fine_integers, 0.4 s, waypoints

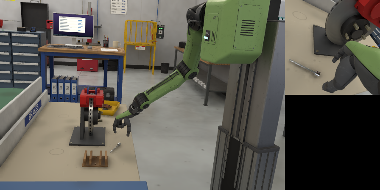R 292 -496 72, 1 1 -100, 70 -71 0, 42, tips 15 8 125, 15 86 126, 6 43 74, -10 40 66. Base. Camera 746 923 679, -36 -90 -25, -93 35 6
29229,-49577,7211,-29057,-11866,-254,4218,1534,751,12463,1525,8588,12590,640,4349,7430,-980,4002,6594,0,0,0

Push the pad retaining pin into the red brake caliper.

29228,-49598,6392,-29055,-11868,-250,4263,1538,694,12460,1527,8607,12590,642,4350,7441,-982,4023,6536,0,0,0
